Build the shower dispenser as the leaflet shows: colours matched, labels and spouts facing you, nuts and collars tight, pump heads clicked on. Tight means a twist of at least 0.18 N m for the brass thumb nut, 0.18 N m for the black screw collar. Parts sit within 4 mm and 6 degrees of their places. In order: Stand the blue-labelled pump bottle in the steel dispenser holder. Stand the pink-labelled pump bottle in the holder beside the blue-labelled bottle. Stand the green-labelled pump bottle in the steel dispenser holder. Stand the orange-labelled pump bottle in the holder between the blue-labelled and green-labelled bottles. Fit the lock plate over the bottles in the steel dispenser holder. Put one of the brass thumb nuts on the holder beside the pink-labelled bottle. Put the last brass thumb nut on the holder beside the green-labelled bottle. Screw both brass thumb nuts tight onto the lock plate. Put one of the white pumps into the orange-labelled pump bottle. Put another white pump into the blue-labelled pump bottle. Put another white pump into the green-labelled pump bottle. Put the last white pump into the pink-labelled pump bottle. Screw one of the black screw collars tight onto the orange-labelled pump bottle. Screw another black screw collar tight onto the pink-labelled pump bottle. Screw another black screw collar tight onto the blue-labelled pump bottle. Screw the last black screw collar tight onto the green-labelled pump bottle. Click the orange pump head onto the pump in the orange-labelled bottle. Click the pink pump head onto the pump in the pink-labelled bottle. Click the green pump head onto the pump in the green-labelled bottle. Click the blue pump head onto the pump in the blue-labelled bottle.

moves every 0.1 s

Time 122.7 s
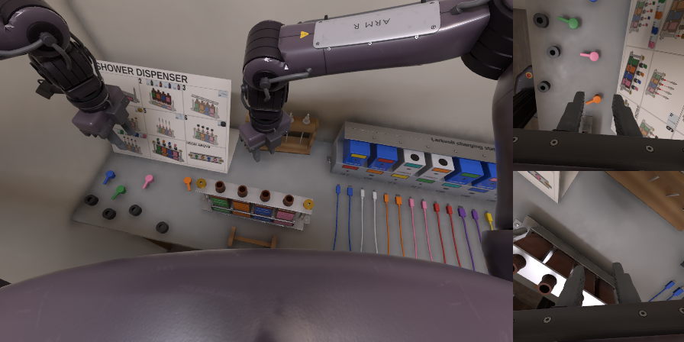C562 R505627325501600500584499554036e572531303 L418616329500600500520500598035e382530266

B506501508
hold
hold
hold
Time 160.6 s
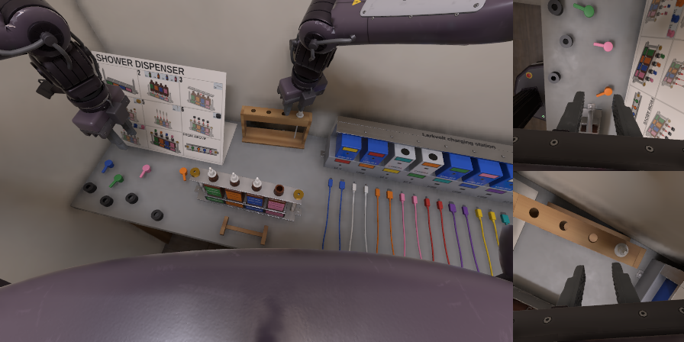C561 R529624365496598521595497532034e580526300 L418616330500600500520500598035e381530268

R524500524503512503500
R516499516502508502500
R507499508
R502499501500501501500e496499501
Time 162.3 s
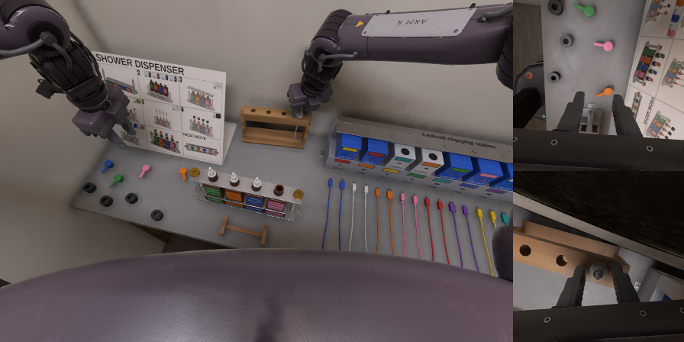C561 R535634370495597523597500522034e582534302 L418616330500600500520500598035e381530268

hold
R501500499500500500496
hold
hold
R500499498
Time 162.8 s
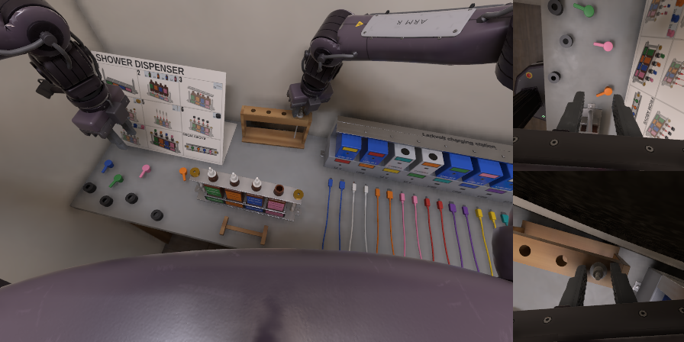C561 R535635370495597523598500522030e582534302 L418616330500600500520500598035e381530268

R500499498501500500496
hold
R502499499500500500496
hold
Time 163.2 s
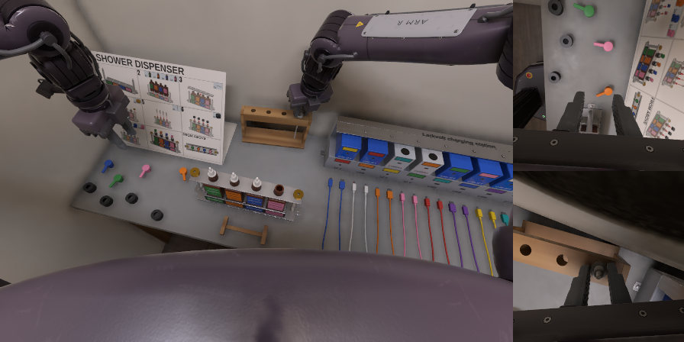C561 R535635370495597524597500522022e582534302 L418616330500600500520500598035e381530268

R501499499500500500496
hold
R501499499500500500496
hold
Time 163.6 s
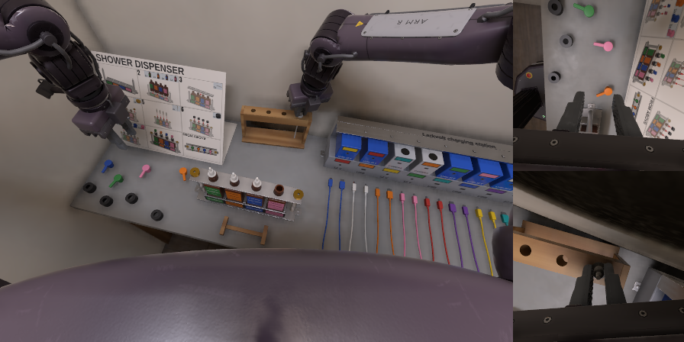C561 R535634370495597523597500522014e582534302 L418616330500600500520500598035e381530268

R501499498500500500496
hold
R501498499500500500497
R501488499
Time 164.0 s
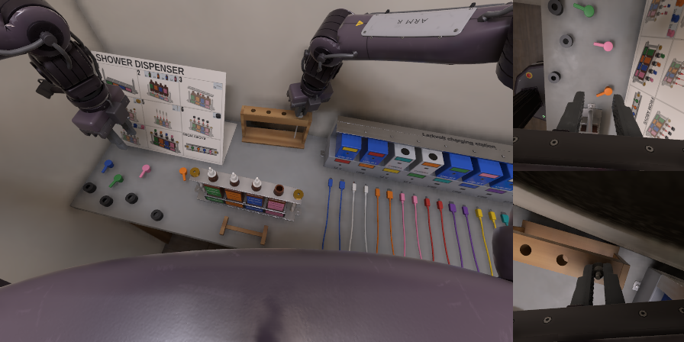C561 R535634370495597523597500522012e582534302 L418616330500600500520500598035e381530268

R500476499500500500497
R501464499e500481495
R501455498e500476493
R501452498e500477492
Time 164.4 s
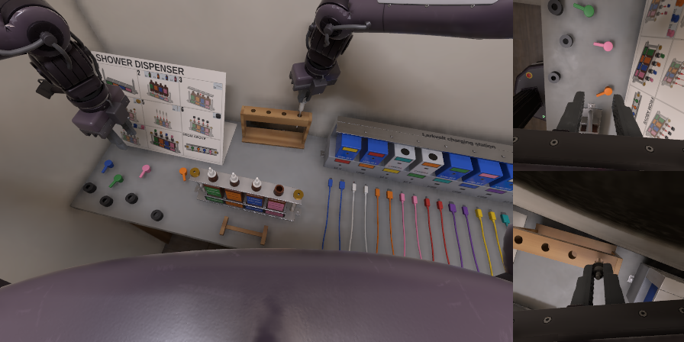C561 R534617370495597524597500522012e583526299 L418616330500600500520500598035e381530268

R501454498e498480493
R500462498500498500500e497484495
R500472496500496500500e498488496
R498483487499494500500e502491495
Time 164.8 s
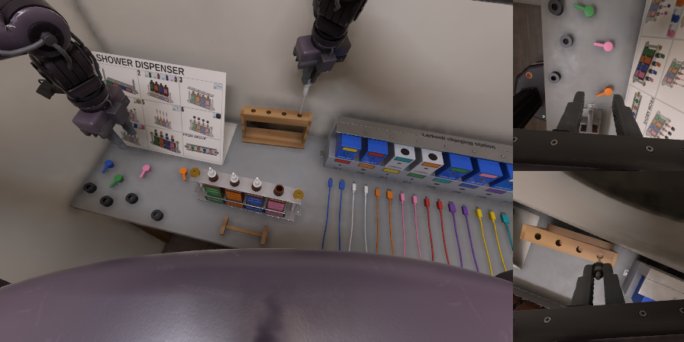C561 R534602369494597523596500526012e584518295 L418616330500600500520500598035e381530268

R494490476499492500500
R490494464500488500500
R487497456500485500500
R486499451499484500500e513495489
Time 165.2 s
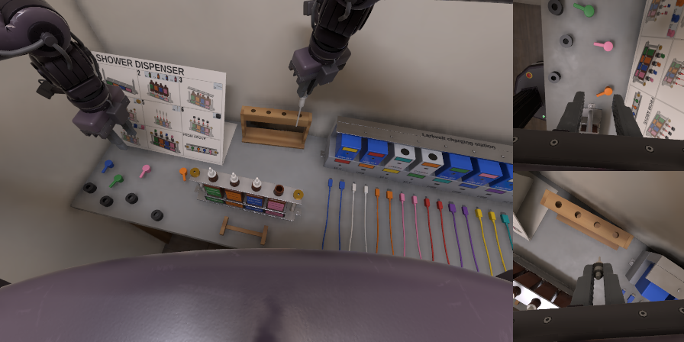C561 R529600353490597521589500545012e590515291 L418616330500600500520500598035e381530268

R486500450499484500500e511495490
R486501450499483500500e510497491
R485501451499483500500e509497492
R485501451500484500500
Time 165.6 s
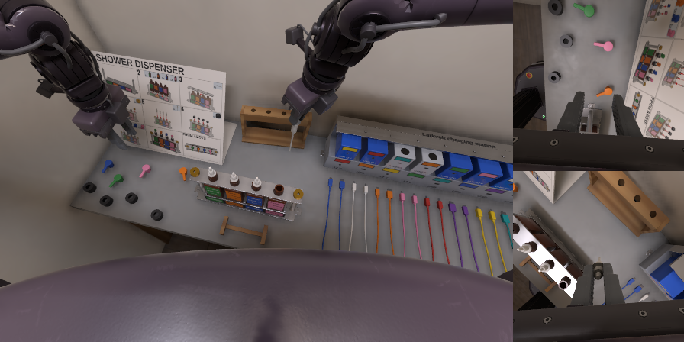C561 R522600331485597517575500566012e596512286 L418616330500600500520500598035e381530268

R486500451500484501500
R486500452500484501500
R487500455500485501500e502497496
R490501465500488501500e501496497
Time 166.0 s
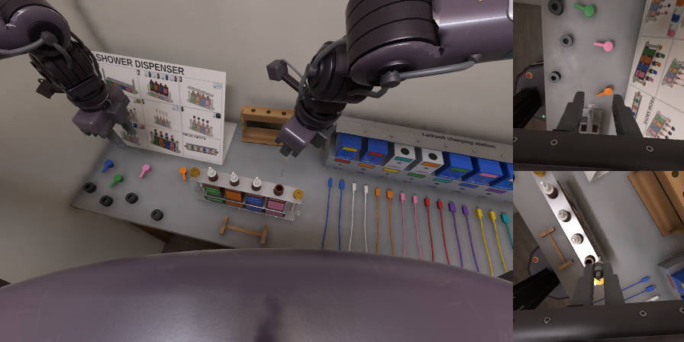C561 R516600311481597514558500582012e598512283 L418616330500600500520500598035e381530269

R493501476500492501500
R497500488500496500500
R500500496
hold
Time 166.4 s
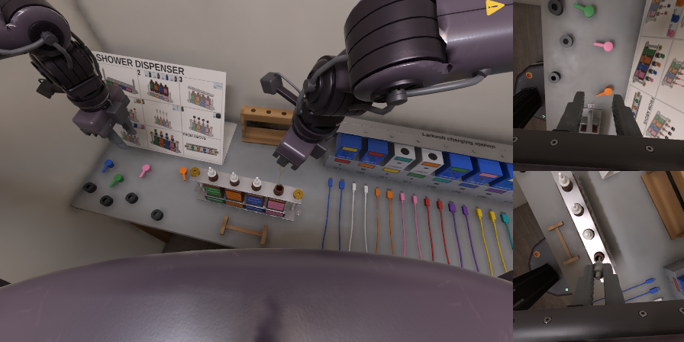C561 R514601307480597513553500585012e598511283 L418616331500600500520500598035e381530269

hold
R502509496
R503520494
R502533496
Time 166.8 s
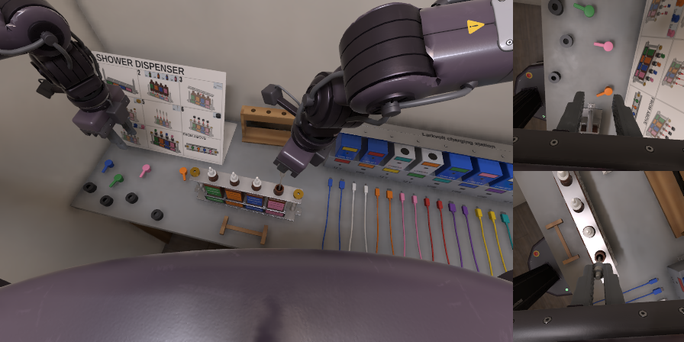C561 R515607306480597513553500585012e598513285 L418616331500600500520500598035e381530269

R501542498e493519517
R501537499e493518515
R501526499e496513510
R501513498e498507505
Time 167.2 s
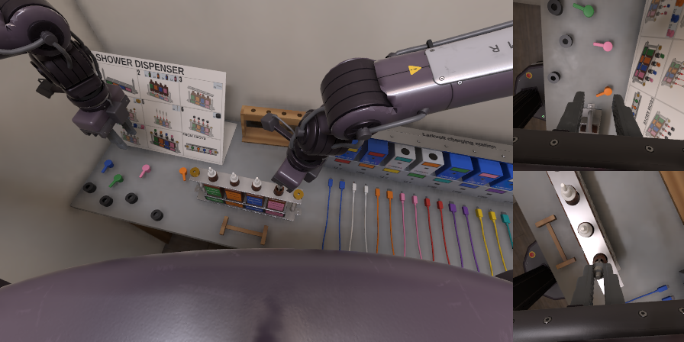C561 R515622305480597513553500585012e595520290 L418616330500600500520500598035e381530268

Re500503502
hold
hold
R501505500
